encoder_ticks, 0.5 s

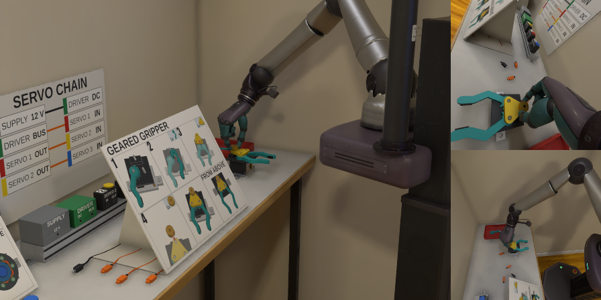R joints 29 61 32 81 14 45 -102, 587 35 84, -1 0 -100, 17 99 0, 9, tips 13 29 124, 16 62 125, 7 44 67, -9 40 60, -21 40 54. Torso joints 736. Base. Camera -795 1275 650, 72 -63 -30, -66 -75 -1
2375,2738,2408,2973,2204,2554,889,9,13,29,124,16,62,125,7,44,67,-9,40,60,-21,40,54,736,0,0,2048

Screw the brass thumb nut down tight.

2305,2607,2357,3250,2540,1947,1264,0,18,47,119,18,45,119,7,44,64,-10,41,57,-21,41,52,736,0,0,2048
